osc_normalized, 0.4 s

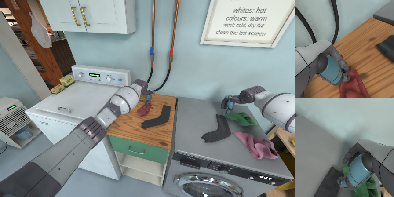R 871 -464 933, -1 1 -100, 100 -8 -1, 47, tips 21 24 153, 30 91 154, 5 92 154. L 946 127 872, -5 1 -100, -98 18 5, 3, tips 21 -41 154, 30 -65 155, 6 -63 155. Base. Head 9 37. Camera 162 13 1520, 79 12 -61, 15 -99 0

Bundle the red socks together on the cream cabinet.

[0.000, 0.000, 0.000, 0.000, 0.000, 0.000, 0.21, 0.000, 0.000, 0.000, 0.000, 0.000, 0.000, 0.000, 0.000, 0.000, -0.031, 0.008, -0.004, -0.002, 0.013, 0.001, 1.00, 0.016, -0.162, -0.063, -0.009, 0.117, -0.052, 0.005, 0.047, -0.031, 0.000, 0.000, 0.000, 0.000, 0.000]
